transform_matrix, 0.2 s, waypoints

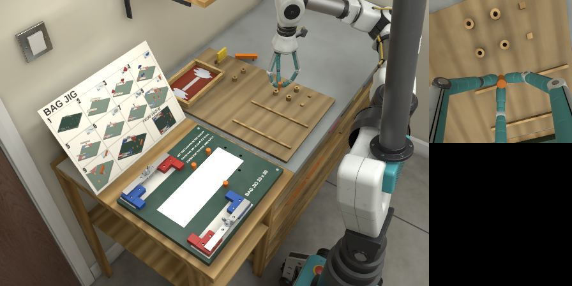R 455 -352 109, 0 -1 -100, -61 79 -1, 11, tips 0 -11 199, 12 6 199, -10 6 199. Base. Camera 56 705 1004, 36 -57 -73, -85 -53 -1
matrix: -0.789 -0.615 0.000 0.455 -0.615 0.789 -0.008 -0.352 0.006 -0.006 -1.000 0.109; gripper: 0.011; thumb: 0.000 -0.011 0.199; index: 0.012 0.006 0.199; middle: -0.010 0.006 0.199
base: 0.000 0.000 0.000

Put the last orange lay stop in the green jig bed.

matrix: -0.784 -0.620 -0.004 0.447 -0.620 0.784 -0.001 -0.274 0.004 0.002 -1.000 0.109; gripper: 0.000; thumb: 0.000 -0.001 0.196; index: -0.002 -0.001 0.194; middle: 0.003 -0.001 0.194
